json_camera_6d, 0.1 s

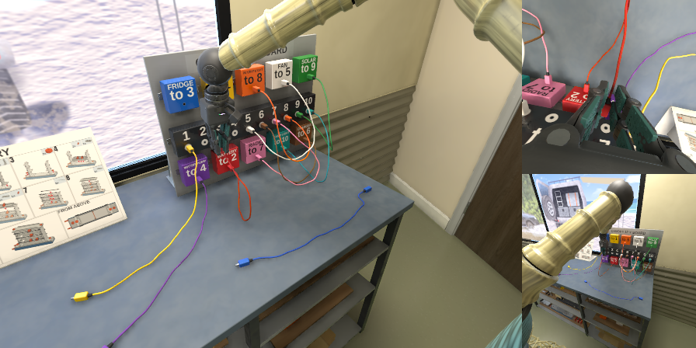R -124 -86 819, -6 75 66, -85 31 -42, 14. Camera 1439, -3 -84 -55
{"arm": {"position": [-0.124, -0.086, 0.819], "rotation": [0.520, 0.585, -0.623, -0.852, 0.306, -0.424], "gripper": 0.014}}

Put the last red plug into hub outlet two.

{"arm": {"position": [-0.132, -0.089, 0.828], "rotation": [0.556, 0.577, -0.599, -0.828, 0.324, -0.457], "gripper": 0.000}}
